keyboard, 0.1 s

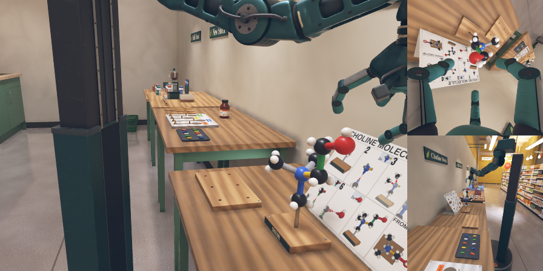R 309 98 540, -3 77 64, -24 -63 74, 89, tips 0 -53 152, 46 26 152, -46 26 153. Base. Camera 489, 1 26 97, 100 -2 0

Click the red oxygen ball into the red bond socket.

> r1 s1
